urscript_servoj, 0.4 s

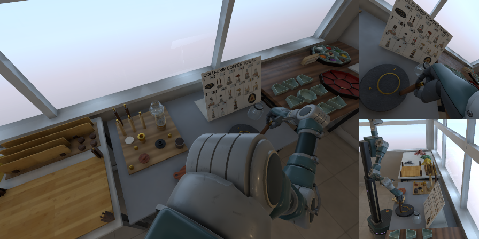R joints -37 16 97 79 60 -68 -41, -88 -679 167, 2 -1 -100, 58 -82 2, 5, tips 12 33 125, 18 62 125, 6 45 69, -10 42 62, -21 41 56. Torso joints 811. Base. Head -61 53. Camera 83 -72 804, 29 -53 -80, -88 -48 0
servoj([-0.6436, 0.2761, 1.6953, 1.3751, 1.0399, -1.1855, -0.7197])
rq_move(242)
set_thumb([0.012, 0.033, 0.125])
set_index([0.018, 0.062, 0.125])
set_middle([0.006, 0.045, 0.069])
set_ring([-0.010, 0.042, 0.062])
set_little([-0.021, 0.041, 0.056])
set_torso([0.811])
set_base([0.000, 0.000, 0.0000])
set_head([-1.0703, 0.9212])

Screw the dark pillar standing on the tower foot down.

servoj([-0.6436, 0.2752, 1.6949, 1.3778, 1.0386, -1.1861, -0.7171])
rq_move(230)
set_thumb([0.017, 0.029, 0.124])
set_index([0.015, 0.066, 0.125])
set_little([-0.021, 0.041, 0.055])
set_base([0.000, 0.000, 0.0001])
set_head([-1.0686, 0.9211])
